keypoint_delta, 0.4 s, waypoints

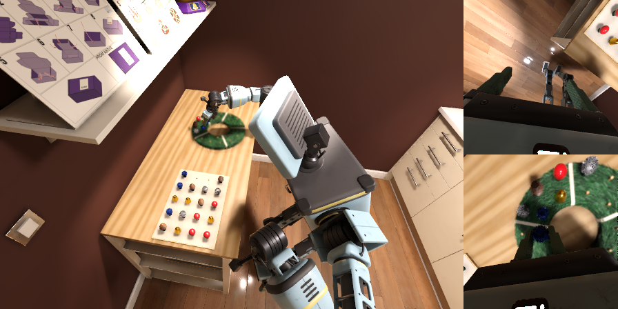R -139 889 1104, -29 94 17, 52 1 85, 31. L 101 733 201, -1 100 0, -18 0 98, 110. Base. Camera 1837, 2 73 68, 100 -3 0

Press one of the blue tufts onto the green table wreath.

R505515630526501545502500486 L500500500
